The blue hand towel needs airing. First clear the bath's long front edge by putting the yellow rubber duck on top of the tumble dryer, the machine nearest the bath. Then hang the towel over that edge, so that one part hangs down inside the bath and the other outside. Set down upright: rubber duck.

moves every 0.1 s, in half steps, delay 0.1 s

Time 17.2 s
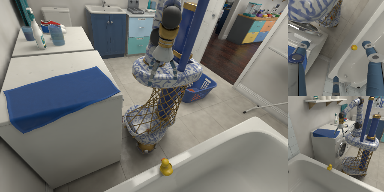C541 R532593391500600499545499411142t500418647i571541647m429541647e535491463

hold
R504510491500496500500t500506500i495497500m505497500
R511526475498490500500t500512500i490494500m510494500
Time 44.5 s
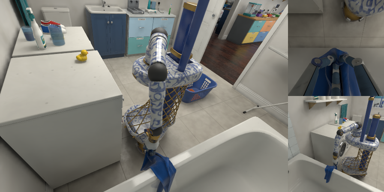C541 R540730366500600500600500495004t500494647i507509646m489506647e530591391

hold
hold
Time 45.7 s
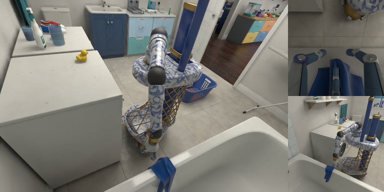C541 R540735364500600500600500495066t500460646i536521646m464521646e530596392

R503506495m501499501
Rt500501500
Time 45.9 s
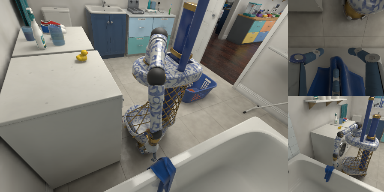C541 R540735364500600500600500495072t500456646i538522646m461523646e530597392

R497492505i499500500
R493480514
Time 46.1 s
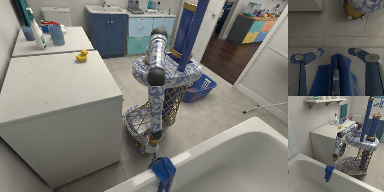C541 R541736364500600500600500495071t500457646i538522646m462522646e530598393

R490464520
R487452527
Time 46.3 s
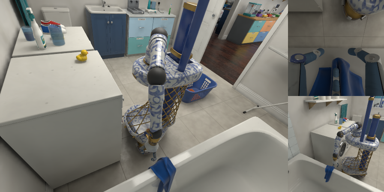C541 R540734365500600500600500495071t500457646i538522646m462522647e530595392

R485434527
R487422527
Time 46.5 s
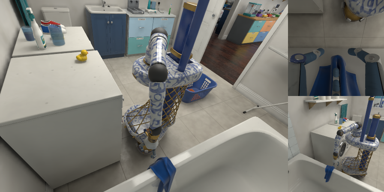C541 R539730367500600500600500495070t500457646i538522646m462522647e530588391

R489408525
R490400520
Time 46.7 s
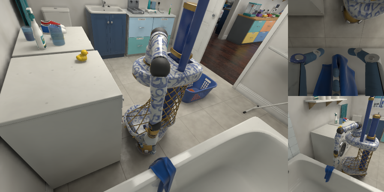C541 R537721370500600499600500495070t500457646i537522646m462522647e531579390

R493396516
R494396511
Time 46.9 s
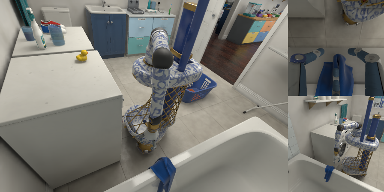C541 R536713372500600499600500495070t500457646i537522646m462522647e531568390

R497402507
R499410504
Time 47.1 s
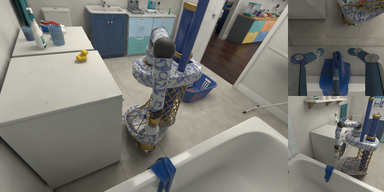C541 R535699374500600499600500495070t500457646i537522646m462522647e531557392

R498422502
R498436500
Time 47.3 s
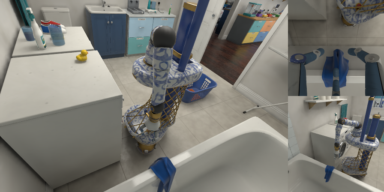C541 R535692374500600499600500495070t500457646i537522646m462522647e529548394

R500452500e487458519
R500464500e493470516
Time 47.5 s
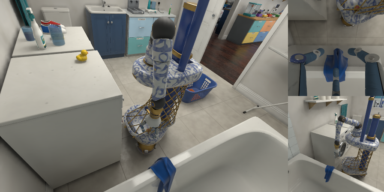C541 R535684375500600499600500495070t500457646i537522646m462522647e527542397

R500480500e496484509
hold
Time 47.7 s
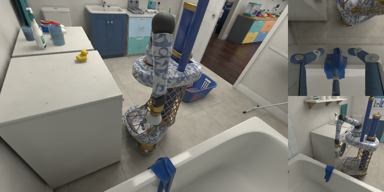C541 R535679375500600499600500495070t500457646i537522646m462522647e527538399

hold
hold
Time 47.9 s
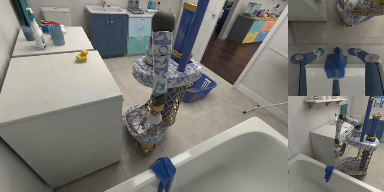C541 R535677375500600500600500495070t500457646i537522646m462522647e526538399

hold
hold
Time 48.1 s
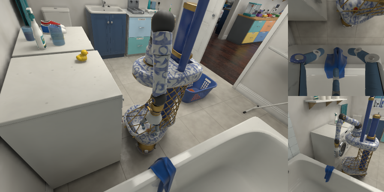C541 R535678375500600500600500495070t500457646i537522646m462522647e526538399

hold
hold
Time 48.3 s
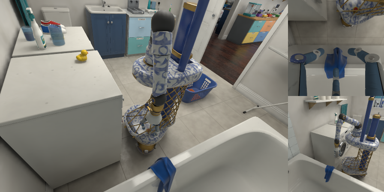C541 R535678375500600500600500495070t500457646i537522646m462522647e526538399

hold
hold
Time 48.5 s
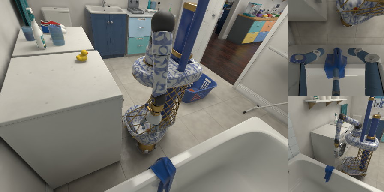C541 R535678375500600500600500495070t500457646i537522646m462522647e526538399

hold
hold
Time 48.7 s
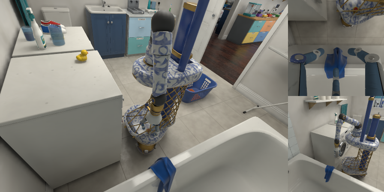C541 R535678375500600500600500495070t500457646i537522646m462522647e526538399

hold
hold
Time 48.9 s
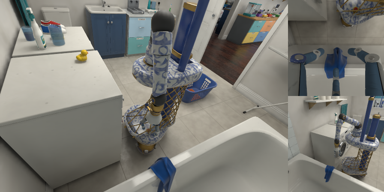C541 R535678375500600500600500495070t500457646i537522646m462522647e526538399

hold
hold
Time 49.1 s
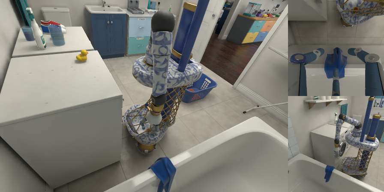C541 R535678375500600500600500495070t500457646i537522646m462522647e526538399

done
